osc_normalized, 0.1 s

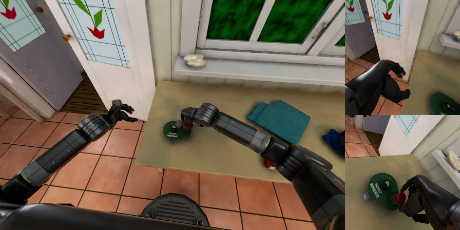R 481 -9 90, 0 0 -100, 87 49 0, 17, tips 7 25 123, 17 70 125, 6 44 64, -10 43 56, -22 42 51. L 453 246 164, 39 -51 -77, -79 -61 0, 43, tips 15 -18 124, 24 -76 125, 6 -75 125, -10 -40 66, -22 -39 60. Base. Head 7 51. Camera 73 11 680, 61 7 -79, 12 -99 0

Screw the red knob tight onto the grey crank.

[0.003, 0.001, 0.021, 0.000, 0.000, 0.000, 0.33, 0.006, 0.009, 0.000, 0.000, 0.000, 0.000, 0.000, -0.014, 0.010, -0.006, 0.017, 0.008, -0.007, 0.011, 0.007, 0.000, 0.000, 0.000, 0.000, 0.000, 0.000, 0.11, 0.000, 0.000, 0.000, 0.000, 0.000, 0.000, 0.000, 0.000, 0.000, 0.000, 0.000, 0.000, 0.000, 0.000, 0.000, 0.000, 0.000, 0.000, 0.000, 0.000]
